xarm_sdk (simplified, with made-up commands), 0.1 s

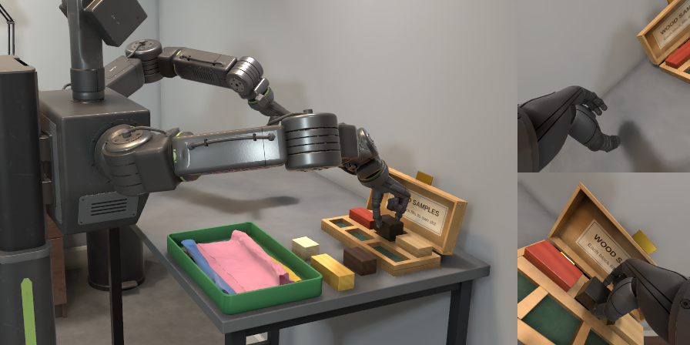R 634 -216 858, 3 -1 -100, 100 -1 3, 20, tips 13 17 104, 12 60 105, 5 38 53, -9 36 47, -18 35 42. L 562 121 953, 0 0 -100, -100 5 0, 47, tips 13 -10 104, 18 -69 105, 3 -69 105, -11 -69 102, -24 -71 92. Base. Camera -332 -1399 1412, 46 84 -29, 88 -47 2
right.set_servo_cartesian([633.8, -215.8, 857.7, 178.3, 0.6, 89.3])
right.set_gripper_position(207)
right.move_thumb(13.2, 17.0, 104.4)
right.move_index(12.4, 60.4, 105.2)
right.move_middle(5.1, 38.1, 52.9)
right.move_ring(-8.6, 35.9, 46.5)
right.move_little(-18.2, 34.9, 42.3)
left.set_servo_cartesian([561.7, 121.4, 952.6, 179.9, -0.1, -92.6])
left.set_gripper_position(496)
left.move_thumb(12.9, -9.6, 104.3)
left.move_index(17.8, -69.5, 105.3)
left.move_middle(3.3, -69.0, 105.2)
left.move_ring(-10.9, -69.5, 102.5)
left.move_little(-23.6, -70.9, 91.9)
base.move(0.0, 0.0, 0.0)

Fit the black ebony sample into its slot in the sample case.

right.set_servo_cartesian([634.4, -216.8, 856.5, 178.5, 0.5, 89.5])
right.set_gripper_position(49)
right.move_thumb(14.5, 32.0, 101.4)
right.move_index(14.7, 46.6, 101.5)
right.move_middle(5.2, 38.2, 53.0)
right.move_ring(-8.7, 36.1, 46.2)
right.move_little(-17.9, 34.9, 42.3)
left.set_servo_cartesian([561.9, 121.4, 952.4, 179.9, -0.1, -92.6])
left.set_gripper_position(497)
left.move_thumb(12.7, -9.2, 104.5)
left.move_index(18.1, -69.4, 105.1)
left.move_middle(3.3, -69.0, 104.6)
left.move_ring(-10.9, -69.6, 102.5)
left.move_little(-23.5, -70.9, 91.9)
base.move(-0.1, -0.1, 0.0)
